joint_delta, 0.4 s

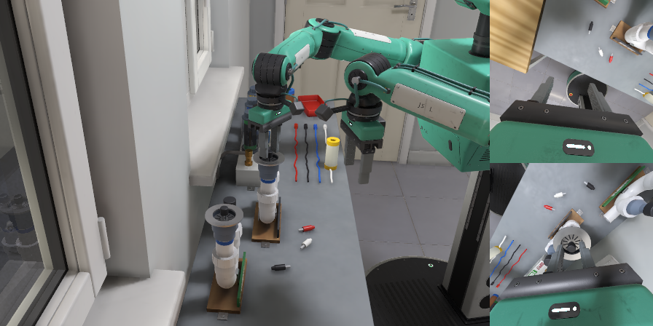R joints 106 -5 -97 55 -72 92 111, 663 112 257, 0 0 -100, 78 62 -1, 31. L joints 121 59 -103 108 110 -99 50, 521 323 310, -1 0 -100, 2 -100 0, 70. Torso joints 544. Base. Camera 909 1187 828, -15 -86 -48, -99 17 1

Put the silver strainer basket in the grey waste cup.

R535537519569519520541540 L500499500500500500501500 B500500500
